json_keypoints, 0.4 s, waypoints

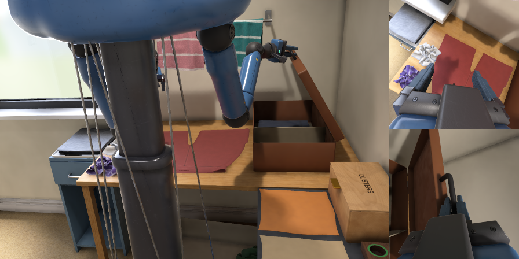R 609 -502 1230, 62 -77 -15, 0 -19 98, 16. L 490 145 1106, 57 21 -80, 34 -94 0, 94. Base. Camera -977 -334 1516, 91 18 -38, 16 -98 -8
{"right": {"points": [534.7, -409.3, 1248.1, 608.6, -498.6, 1212.0, 608.5, -505.7, 1247.7]}, "left": {"points": [422.0, 119.9, 1201.1, 509.8, 91.2, 1105.6, 470.6, 198.2, 1105.5]}, "base": [0.0, 0.0, 0.000]}

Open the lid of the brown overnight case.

{"right": {"points": [534.2, -413.4, 1248.4, 608.0, -502.8, 1212.7, 608.0, -509.6, 1246.6]}, "left": {"points": [421.7, 118.6, 1201.4, 509.6, 90.0, 1105.9, 470.3, 197.1, 1105.8]}, "base": [0.0, 0.1, 0.000]}
